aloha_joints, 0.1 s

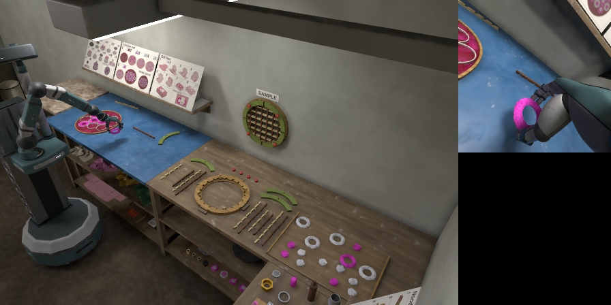R joints -73 22 115 7 0, 200 527 100, 0 0 -100, 29 96 0, 66, tips 15 6 124, 24 86 125, 7 87 125. Torso joints 514. Base. Camera 2118 -618 1393, -49 64 -59, 80 60 -1
[-1.282, 0.379, 2.001, 0.120, 0.003, 0.69, 0.015, 0.006, 0.124, 0.024, 0.086, 0.125, 0.007, 0.087, 0.125, 0.514, 0.000, 0.000, 0.000]

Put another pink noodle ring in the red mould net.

[-1.282, 0.379, 2.000, 0.120, 0.003, 0.53, 0.016, 0.017, 0.124, 0.024, 0.080, 0.125, 0.007, 0.084, 0.125, 0.514, -0.011, 0.000, 0.001]
